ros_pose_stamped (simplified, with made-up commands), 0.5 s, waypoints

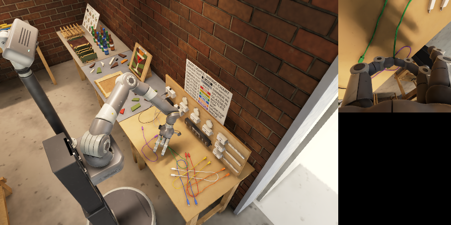R 490 68 926, -38 -6 -92, -71 -62 33, 0, tips 0 -12 159, 30 94 176, 0 6 161, -30 95 176. Base. Camera 19 -713 2280, 38 56 -74, 83 -56 0
pose: {position: {x: 0.4902, y: 0.0679, z: 0.9261}, orientation: {x: 0.885, y: -0.423, z: -0.159, w: 0.111}}
gripper: {position: 0.0000}
thumb: {thumb_x: 0.0000, thumb_y: -0.0123, thumb_z: 0.1591}
index: {index_x: 0.0303, index_y: 0.0943, index_z: 0.1763}
middle: {middle_x: 0.0000, middle_y: 0.0059, middle_z: 0.1609}
ring: {ring_x: -0.0303, ring_y: 0.0949, ring_z: 0.1762}
base: {forward: 0.0000, left: 0.0000, turn_left: 0.000}

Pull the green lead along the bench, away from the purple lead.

pose: {position: {x: 0.4756, y: 0.0465, z: 0.9394}, orientation: {x: 0.937, y: -0.252, z: -0.146, w: 0.194}}
thumb: {thumb_x: 0.0000, thumb_y: 0.0052, thumb_z: 0.1471}
index: {index_x: 0.0303, index_y: 0.0952, index_z: 0.1760}
middle: {middle_x: 0.0000, middle_y: -0.0202, middle_z: 0.1409}
base: {forward: 0.0001, left: 0.0000, turn_left: 0.000}
